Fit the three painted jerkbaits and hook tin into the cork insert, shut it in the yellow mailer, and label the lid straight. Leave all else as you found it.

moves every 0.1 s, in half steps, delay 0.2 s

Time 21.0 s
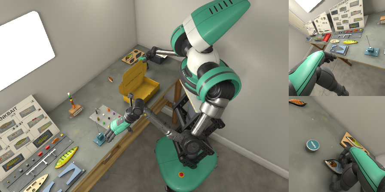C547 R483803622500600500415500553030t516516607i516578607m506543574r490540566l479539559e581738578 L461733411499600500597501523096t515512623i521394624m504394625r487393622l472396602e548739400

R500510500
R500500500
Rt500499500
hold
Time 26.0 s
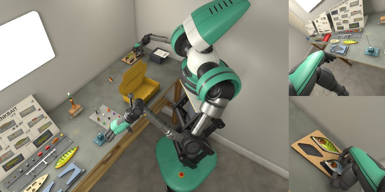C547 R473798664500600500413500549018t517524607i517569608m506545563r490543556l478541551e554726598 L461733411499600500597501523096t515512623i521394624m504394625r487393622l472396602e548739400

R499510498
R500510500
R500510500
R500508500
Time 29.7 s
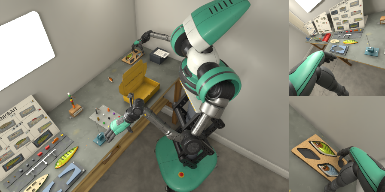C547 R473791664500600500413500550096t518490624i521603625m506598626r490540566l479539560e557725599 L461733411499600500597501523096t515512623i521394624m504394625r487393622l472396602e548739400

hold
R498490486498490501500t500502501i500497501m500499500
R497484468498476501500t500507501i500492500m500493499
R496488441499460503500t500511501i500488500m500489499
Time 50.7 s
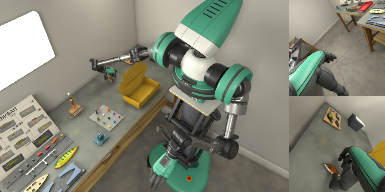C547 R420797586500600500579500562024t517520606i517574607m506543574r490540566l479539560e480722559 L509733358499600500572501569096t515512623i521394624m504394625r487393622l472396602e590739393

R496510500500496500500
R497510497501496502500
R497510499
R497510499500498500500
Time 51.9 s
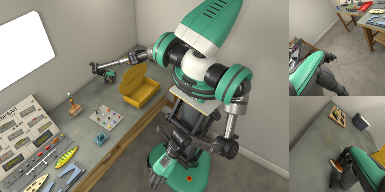C547 R419805586500600500576500565024t517520606i517574607m506543574r490540566l479539560e477724553 L509733358499600500572501569096t515512623i521394624m504394625r487393622l472396602e590739393

R500498500t500499501i500500501
hold
hold
hold
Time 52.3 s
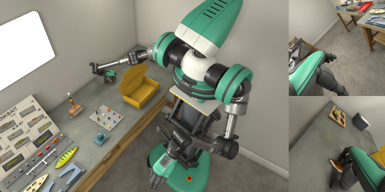C547 R419805586500600500576500566024t517520606i517574607m506543574r490540566l479539560e477724553 L509733358499600500572501569096t515512623i521394624m504394625r487393622l472396602e590739393

hold
R499500498t500503500i500497501
R499502498t500504500i500495501
Ri500495500
Rt501504500i501495500
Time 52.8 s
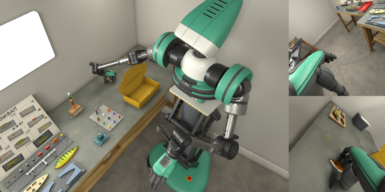C547 R419804586500600500576500566024t517519607i517574607m506543574r490540566l479539560e476724553 L509733358499600500572501569096t515512623i521394624m504394625r487393622l472396602e590739393

Ri501495500
Ri500495500
Rt500502500i500495500
Rt500503500i500495500
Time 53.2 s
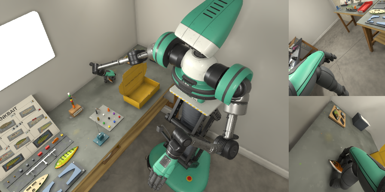C547 R419804586500600500576500566016t517524606i517568607m506543574r490540566l479539560e476724553 L509733358499600500572501569096t515512623i521394624m504394625r487393622l472396602e590739393

Rt500504500i500495500
Rt500500499i500499500
Rt500502499i500498499m500500498r500500498l500500498
Rt501504498i501496498m500500497r500500497
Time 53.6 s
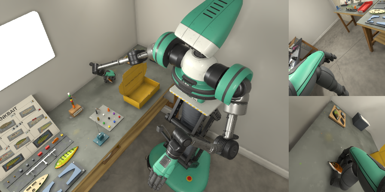C547 R419804586500600500576500566012t517526607i518563608m506543574r490540566l479539560e476724553 L509733358499600500572501569096t515512623i521394624m504394625r487393622l472396602e590739393

Rm500500497l501500497
Rt500504499i501495499m500500497r500500497l501501497
Rm500500497r500500497
Rm500500497r500500497l500500498
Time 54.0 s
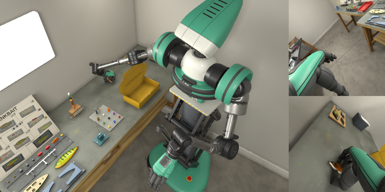C547 R419805586500600500576500566011t518528606i518563607m506543572r490540564l479539558e476724553 L509733358499600500572501569096t515512623i521394624m504394625r487393622l472396602e590739393

Ri501495498m500500497r500500497l500500498
R502498504500498500500
R507486512497488499500m500500497r500501497l500501498
R515472524495476498500
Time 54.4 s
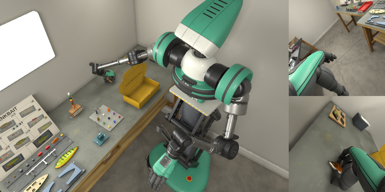C547 R419804586500600500576500566010t518528606i518564608m506543568r490540560l479539555e476724553 L509733358499600500572501569096t515512623i521394624m504394625r487393622l472396602e590739393

R524460540493458499500m500500497l500501498e567486576
R531454552490444498500e582476585
R537452560490438498500m500501498r499501499
R539456562490436498500e594472567
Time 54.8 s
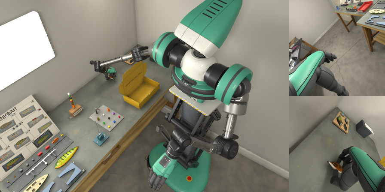C547 R421799590501600497562501578010t518529606i518564608m506544565r490541558l479541553e485722564 L509733358500600500572500569096t515512623i521394624m504394625r487393622l472396602e590739393

R541460565489436500500m500501499l500501499e600478551
R542464567490436502500r500501499e603494532
R542466569492434501500e601512513
R544472568493434503500e595522499
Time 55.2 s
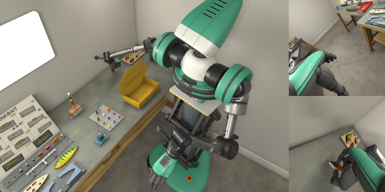C547 R429790603505599491519508598010t518529606i518564608m506545563r490541557l478541552e505716578 L509733358499600500572501569096t515512623i521394624m504394625r487393622l472396602e590739393

R546476567492436506500e586528487
R548482567492436506500e572528480
R549490568494434507500e555528476
R551496568495434509500e539524479
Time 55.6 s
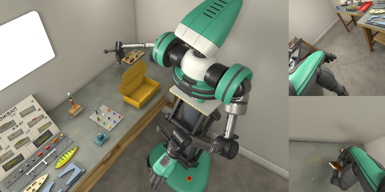C547 R439783618507599488471514595010t518529606i518564608m506545563r490542556l478542551e525720579 L509733358499600500572501569096t515512623i521394624m504394625r487393622l472396602e590739393

R553508569498434510500e530508489
R554522566503434512500
R554540562508438514500
R548558551513446514500
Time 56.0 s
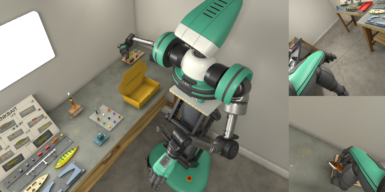C547 R449782632508599488429514569010t518529606i518564608m506545563r490542556l478542551e534724576 L509733358500600500572501569096t515512623i521394624m504394625r487393622l472396602e590739393

R532564530514462512500
R515554511509476507500
R505530502505488502500
hold
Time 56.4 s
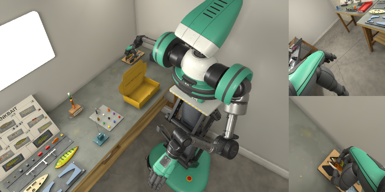C547 R459793644501600498408502538010t518529606i518564608m506545563r490542556l478542551e533725575 L509733358499600500572501569096t515512623i521394624m504394625r487393622l472396602e590739393

Rt500501499i501494496r500501500
R502500499
hold
R500506500500504500500
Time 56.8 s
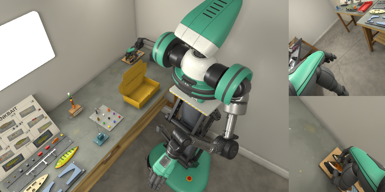C547 R459796644500600500406500533010t518529606i518564608m506545563r490542556l478542551e532726574 L509733358499600500572501569096t515512623i521394624m504394625r487393622l472396602e590739393

R499510498500506500500
R499512498500506500500
R499510498500504500500
R499510498500504500500
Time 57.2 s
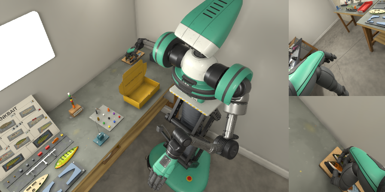C547 R460798644500600500407500536010t518529606i518564608m506545563r490543556l478542551e532727574 L509733358499600500572501569096t515512623i521394624m504394625r487393622l472396602e590739393

R499510498500504500500
R500512500
R500512500
R500510500
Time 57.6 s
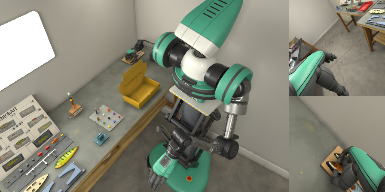C547 R459800644500600500408500539010t518529606i518564608m506545563r490543556l478542551e531727573 L509733358499600500572501569096t515512623i521394624m504394625r487393622l472396602e590739393

R500510500
R500498500
hold
hold
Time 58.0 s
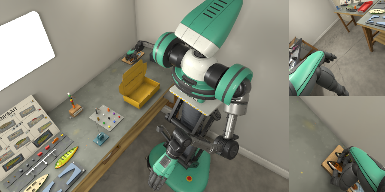C547 R459802644500600500408500539011t518529606i518564607m506545563r490543556l478542551e530728573 L509733358499600500572501569096t515512623i521394624m504394625r487393622l472396602e590739393

hold
hold
hold
Rt499501500i500496499
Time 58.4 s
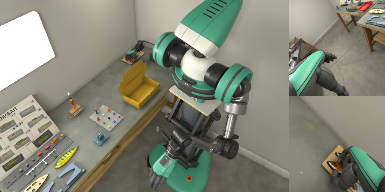C547 R459802644500600500408500539011t518529606i518564607m506545563r490543556l478542551e530728573 L509733358500600500572501569096t515512623i521394624m504394625r487393622l472396602e590739393

R500498500t500501500i500499500
Rt500499500i500501500
R502498499t500498500i500502499
R502498499t500497499i500502499
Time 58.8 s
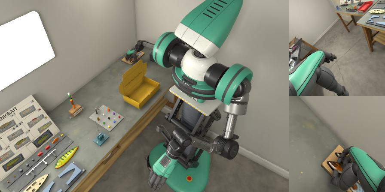C547 R459801644500600500408500539011t518529607i518564608m506545563r490543556l478542551e530728573 L509733358499600500572501569096t515512623i521394624m504394625r487393622l472396602e590739393

Rt500496500i500503500
Rt500498500m500499503r500499502l500499501
Rt499499500i499502500m500499506r500498504l501497503
Rt499500500r500499503l500499504
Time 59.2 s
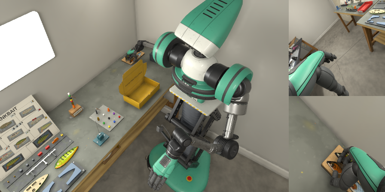C547 R460801644500600500408500539014t518526606i518566607m506545563r490543556l478542551e531728573 L509733358499600500572501569096t515512623i521394624m504394625r487393622l472396602e590739393

Ri499501500m500500506r500499506l500499503
R496490491m500500506r500499505l500500502
R489474474500498500500r500499505l500500503
R478460448498494501500r500500502
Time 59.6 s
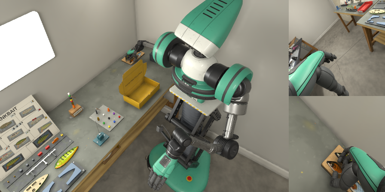C547 R460801644500600500408500539017t517525606i517569607m506544569r490541560l478540555e531728573 L509733358499600500572501569096t515512623i521394624m504394625r487393622l472396602e590739393

R466452421496490502500m500500501r500500502l500500503
R460452400495488504500
R457454390493488505500
R458458385493488505500l501500501
